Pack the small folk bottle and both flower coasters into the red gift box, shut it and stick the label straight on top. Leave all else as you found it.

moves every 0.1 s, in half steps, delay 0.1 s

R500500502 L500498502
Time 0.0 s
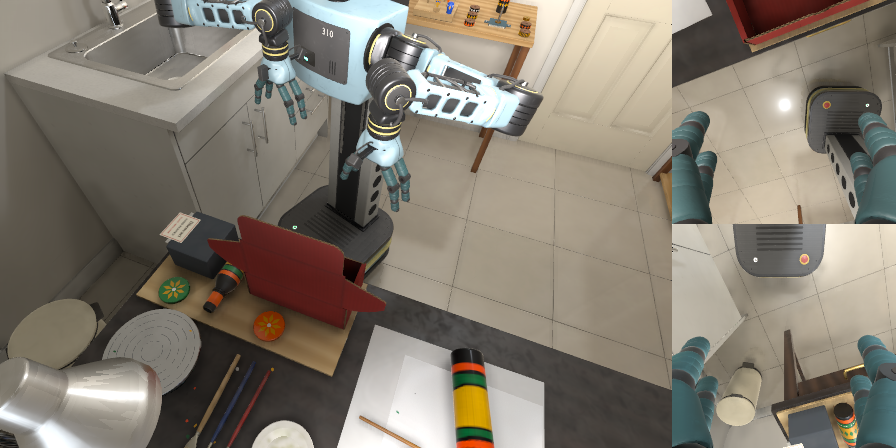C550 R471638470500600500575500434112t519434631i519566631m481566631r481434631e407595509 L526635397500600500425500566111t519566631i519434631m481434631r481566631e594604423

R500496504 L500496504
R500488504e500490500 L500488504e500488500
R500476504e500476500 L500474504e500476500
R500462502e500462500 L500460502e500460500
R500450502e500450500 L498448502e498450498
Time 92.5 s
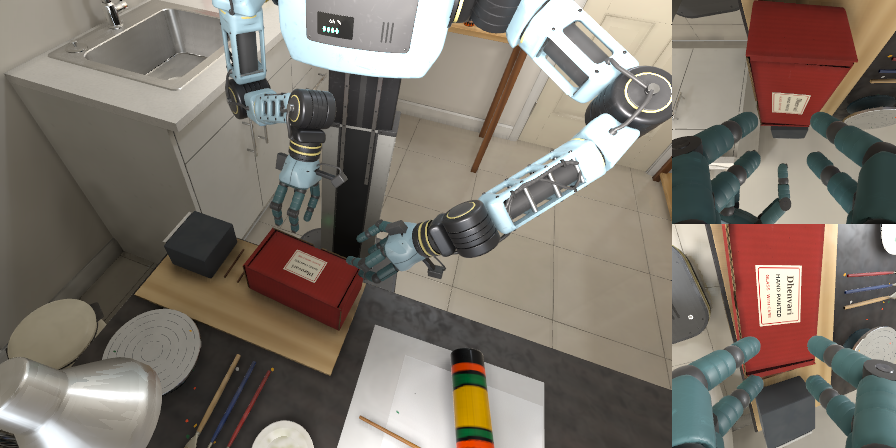C550 R485646382484593467459463417036t518474631i519526631m481527631r481474632e455625459 L520647360435571527462500408040t519528631i519472631m481472631r481528631e616576382

hold
hold
hold
R499498503
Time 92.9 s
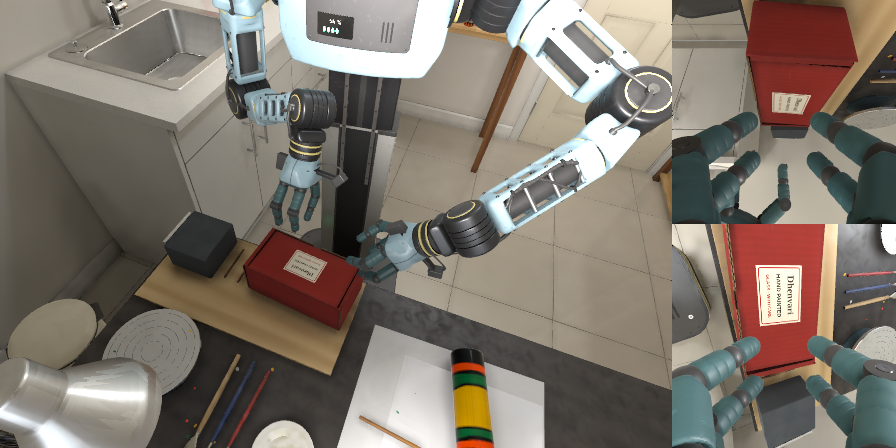C550 R485646383484593467459463417036t518474631i519526631m481527631r481474632e455625459 L520647361435571527462500408040t519528631i519472631m481472631r481528631e616576382

hold
hold
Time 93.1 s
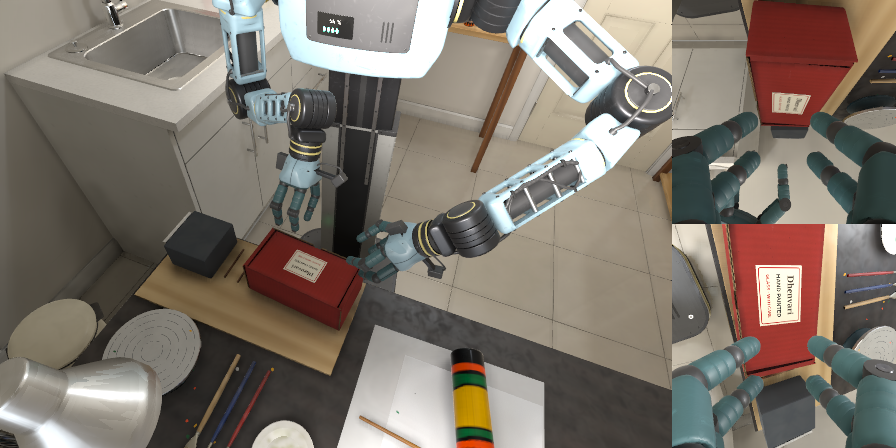C550 R485645383484593467459463417036t518474631i519526631m481527631r481474632e455625459 L520647360435571527462500408040t519528631i519472631m481472631r481528631e616576382

hold
hold
hold
hold
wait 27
done
